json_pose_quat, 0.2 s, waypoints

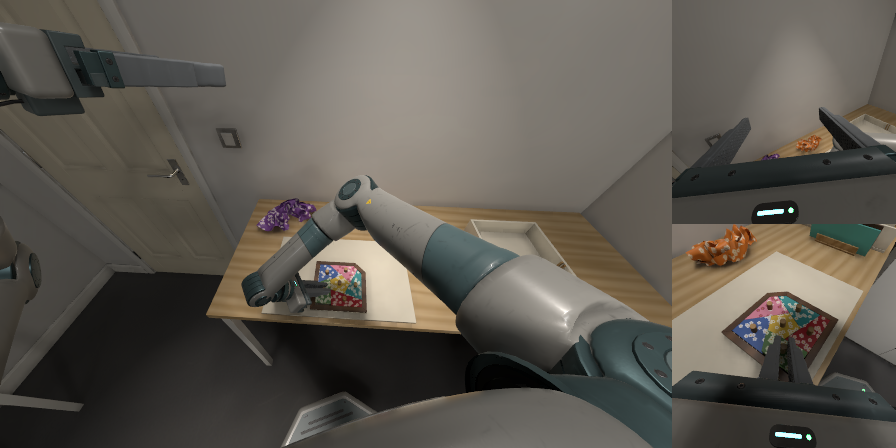R 494 -93 928, 17 -69 -70, -98 -17 -6, 13. L 552 77 1558, 67 -70 -24, -72 -69 2, 128. Camera 133 -22 1638, 66 -20 -73, -29 -96 0
{"right": {"position": [0.494, -0.093, 0.928], "rotation": [0.226, 0.698, -0.602, 0.315], "gripper": 0.013}, "left": {"position": [0.552, 0.077, 1.558], "rotation": [0.249, 0.727, -0.304, 0.564], "gripper": 0.128}}

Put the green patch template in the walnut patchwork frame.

{"right": {"position": [0.494, -0.093, 0.921], "rotation": [0.225, 0.698, -0.602, 0.315], "gripper": 0.008}}
